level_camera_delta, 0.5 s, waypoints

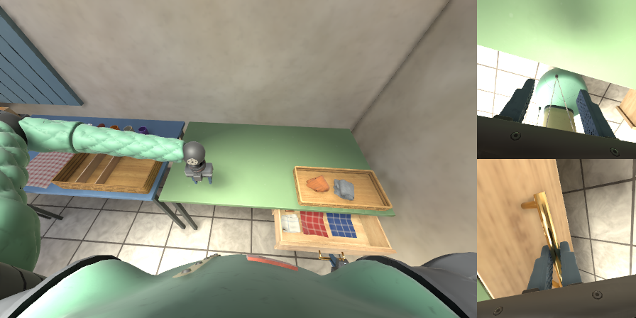R 489 975 100, 4 72 69, -5 69 -72, 12. L -167 665 382, 0 100 0, 100 0 -1, 58. Base. Head 0 52. Camera 1667, 0 79 61, 100 0 0

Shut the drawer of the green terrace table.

R507499621501500500488 L500500500 B500500500 E501500
